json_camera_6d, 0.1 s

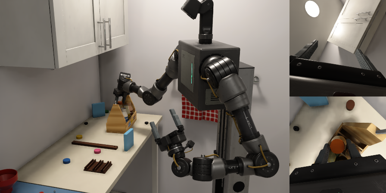R -179 44 2283, -20 82 53, 80 -17 57, 49. L 71 89 1291, -36 -88 31, -63 47 61, 110. Base. Camera 824, -1 -96 -28
{"right": {"position": [-0.179, 0.044, 2.283], "rotation": [-0.564, -0.542, 0.623, 0.801, -0.174, 0.573], "gripper": 0.049}, "left": {"position": [0.071, 0.089, 1.291], "rotation": [0.684, -0.026, 0.729, -0.634, 0.473, 0.612], "gripper": 0.110}, "base": [0.000, 0.000, 0.000]}

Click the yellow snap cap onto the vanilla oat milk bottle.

{"right": {"position": [-0.179, 0.044, 2.283], "rotation": [-0.564, -0.542, 0.623, 0.801, -0.175, 0.573], "gripper": 0.049}, "left": {"position": [0.071, 0.089, 1.291], "rotation": [0.684, -0.026, 0.729, -0.634, 0.473, 0.612], "gripper": 0.110}, "base": [0.000, 0.000, 0.000]}
